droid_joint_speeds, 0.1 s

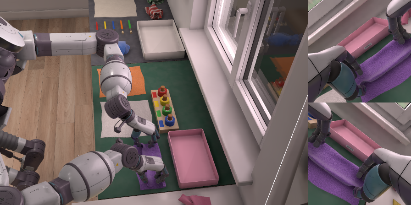R joints 136 68 -110 111 64 -48 43, 764 -328 35, 2 0 -100, 98 21 2, 30, tips 22 33 154, 29 83 155, 6 83 154. L joints 120 17 -91 104 46 -87 88, 742 -141 36, 1 0 -100, -100 0 -1, 30, tips 21 -32 153, 30 -83 154, 6 -84 154. Torso joints 285. Base. Camera 675 -1175 1287, 7 72 -69, 100 -6 4

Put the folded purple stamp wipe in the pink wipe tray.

[0.09, -0.01, 0.05, 0.00, 0.11, -0.09, -0.06, 0.75, 0.000, 0.000, 0.000, 0.000, 0.000, 0.000, 0.000, 0.000, 0.000, 0.14, 0.05, -0.03, 0.04, 0.11, 0.10, 0.06, 0.74, 0.000, 0.000, 0.000, 0.000, 0.000, 0.000, 0.000, 0.000, 0.000, -0.009, 0.000, 0.000, 0.00]
